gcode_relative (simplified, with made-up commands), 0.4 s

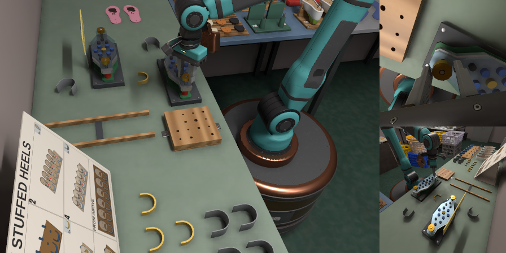R 391 -219 864, 0 0 -100, 13 -99 0, 35. Camera 1024 349 1512, -53 -44 -72, -70 72 7

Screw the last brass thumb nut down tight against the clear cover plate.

G91 G1 X-0.1 Y0.2 Z0.0 A0.2 B0.0 C44.9 S35.1
